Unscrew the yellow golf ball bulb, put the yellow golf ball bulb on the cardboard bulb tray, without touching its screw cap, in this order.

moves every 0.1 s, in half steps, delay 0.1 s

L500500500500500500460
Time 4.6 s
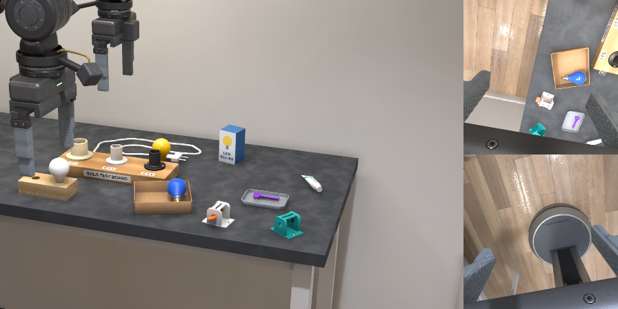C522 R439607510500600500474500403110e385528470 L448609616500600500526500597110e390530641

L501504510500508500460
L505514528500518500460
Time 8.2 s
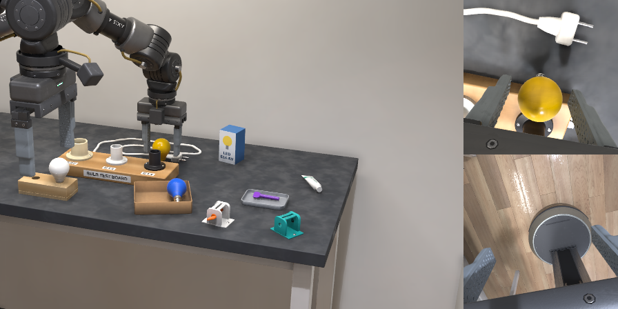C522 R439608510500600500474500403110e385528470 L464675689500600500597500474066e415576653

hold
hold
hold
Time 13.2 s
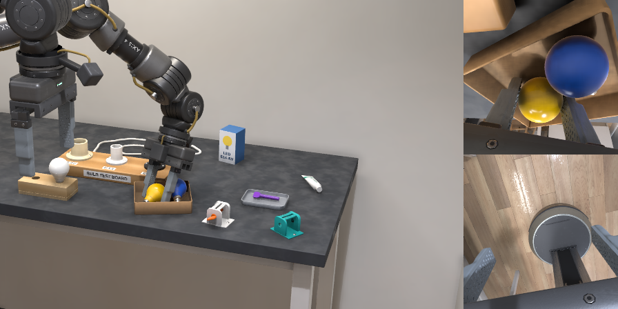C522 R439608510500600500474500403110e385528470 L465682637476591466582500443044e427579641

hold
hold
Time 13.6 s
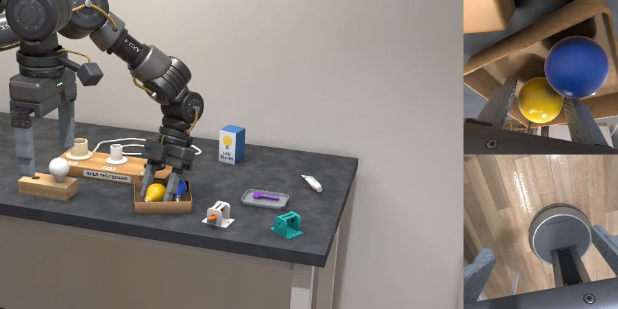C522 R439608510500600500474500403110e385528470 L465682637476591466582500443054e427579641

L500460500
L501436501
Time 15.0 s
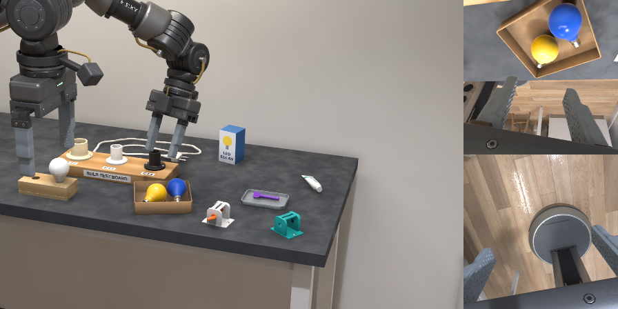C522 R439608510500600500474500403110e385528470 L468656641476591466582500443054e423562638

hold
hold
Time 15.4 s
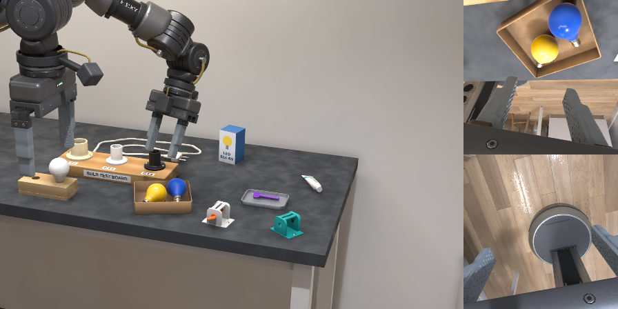C522 R439608510500600500474500403110e385528470 L468656641476591466582500443054e423562638

hold
hold
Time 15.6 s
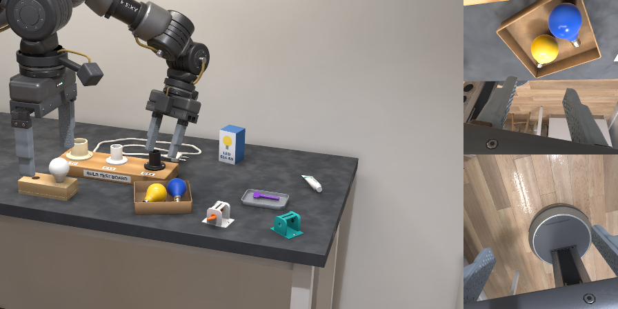C522 R439608510500600500474500403110e385528470 L468656641476591466582500443054e423562638

done
